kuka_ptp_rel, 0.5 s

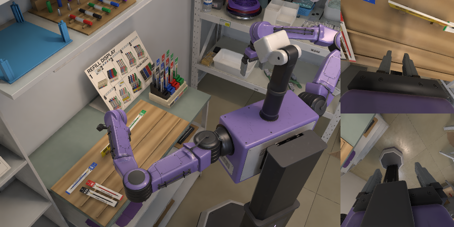R joints 150 50 58 119 -15 -110 93, 382 -182 297, 0 0 -100, 0 -100 0, 94. L joints 84 104 93 114 58 106 13, 360 496 92, -2 -3 -100, 59 -81 1, 32. Torso joints 760. Base. Camera -520 662 1265, 62 -28 -73, -43 -90 -1

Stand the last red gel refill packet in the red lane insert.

L: PTP_REL {A1 -7.10, A2 -0.47, A3 -0.92, A4 -24.31, A5 0.18, A6 14.32, A7 -30.78}
